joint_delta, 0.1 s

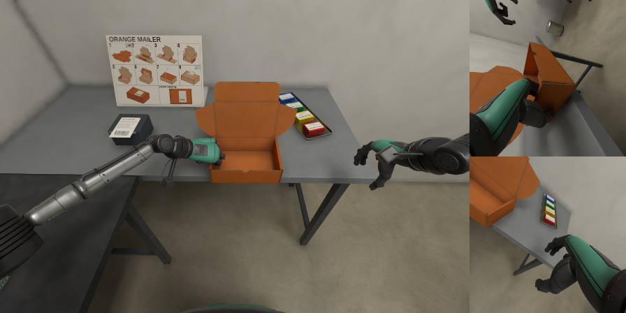R joints -8 58 6 123 45 -67 25, 433 -334 991, 2 0 -100, 100 4 2, 63, tips 15 8 124, 23 86 126, 6 86 125, -10 40 66, -22 39 59. L joints 41 36 -55 81 80 -39 -83, 564 92 881, 55 -6 -83, 3 100 -6, 3, tips 16 -39 122, 27 -57 125, 7 -57 125, -10 -44 55, -22 -42 51. Torso joints 358. Base. Head 2 46. Camera 93 2 1415, 68 2 -74, 3 -100 0

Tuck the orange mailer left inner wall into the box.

R499499504499508489489501t500501500i500501500m500500501r500500500l500500500 L500498499495500500497497t505465479i493518492m498521488r500500500l500500500 B500500500 E500500
